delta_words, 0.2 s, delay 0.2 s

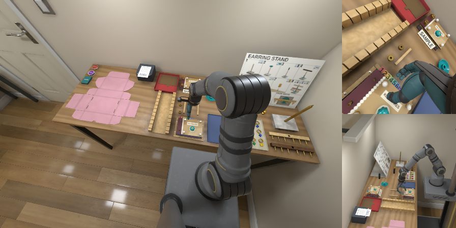R 106 654 371, -9 82 -57, 13 57 81, 44, tips 12 11 104, 17 67 105, 4 68 105. Base. Head 9 60. Camera 709, 0 86 50, 100 0 0

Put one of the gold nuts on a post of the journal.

R left 1 up 15 away 1 ccw 1 close 3t501502500i500499500m499500500 B500500500
